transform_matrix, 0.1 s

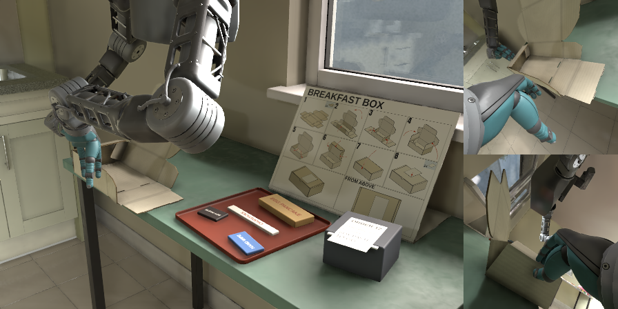R 161 -293 872, -12 82 -56, -9 56 83, 16, tips 15 30 125, 20 61 125, 7 61 124, -12 63 121. L 248 36 896, 8 15 -99, 38 91 17, 86, tips 15 4 125, 21 -97 125, 4 -97 125, -13 -98 122. Base. Camera 508 1123 1330, -48 -81 -33, -86 51 0
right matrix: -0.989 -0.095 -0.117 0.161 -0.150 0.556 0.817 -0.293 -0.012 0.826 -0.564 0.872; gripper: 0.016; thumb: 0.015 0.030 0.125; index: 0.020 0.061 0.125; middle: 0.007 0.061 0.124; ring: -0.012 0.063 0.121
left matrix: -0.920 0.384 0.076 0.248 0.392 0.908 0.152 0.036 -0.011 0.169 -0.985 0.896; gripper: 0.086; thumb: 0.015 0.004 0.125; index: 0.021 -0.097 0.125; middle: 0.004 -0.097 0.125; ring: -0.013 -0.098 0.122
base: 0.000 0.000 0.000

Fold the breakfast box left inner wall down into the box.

right matrix: -0.989 -0.088 -0.123 0.156 -0.151 0.583 0.798 -0.288 0.001 0.808 -0.589 0.858; gripper: 0.001; index: 0.021 0.053 0.122; middle: 0.005 0.038 0.114; ring: -0.012 0.064 0.122
left matrix: -0.955 0.294 0.040 0.251 0.297 0.950 0.101 0.075 -0.008 0.108 -0.994 0.874; index: 0.021 -0.098 0.125
